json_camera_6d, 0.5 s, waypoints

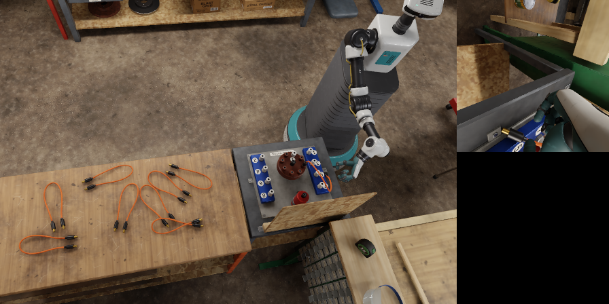R 532 103 1677, -91 19 38, 25 96 13, 16, tips 17 25 107, 17 69 108, 6 43 74, -10 40 66, -21 39 60. Base. Camera 2387, 10 -45 -89
{"arm": {"position": [0.532, 0.103, 1.677], "rotation": [0.338, -0.214, 0.916, 0.252, 0.959, 0.131], "gripper": 0.016, "thumb": [0.017, 0.025, 0.107], "index": [0.017, 0.069, 0.108], "middle": [0.006, 0.043, 0.074], "ring": [-0.010, 0.040, 0.066], "little": [-0.021, 0.039, 0.060]}, "base": [0.000, 0.000, 0.000]}

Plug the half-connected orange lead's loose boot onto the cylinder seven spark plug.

{"arm": {"position": [0.476, 0.120, 1.700], "rotation": [0.354, -0.298, 0.886, 0.412, 0.901, 0.138], "gripper": 0.016, "thumb": [0.017, 0.026, 0.106], "index": [0.017, 0.069, 0.107], "middle": [0.006, 0.043, 0.074], "ring": [-0.010, 0.040, 0.066], "little": [-0.021, 0.039, 0.060]}, "base": [0.000, 0.000, 0.000]}
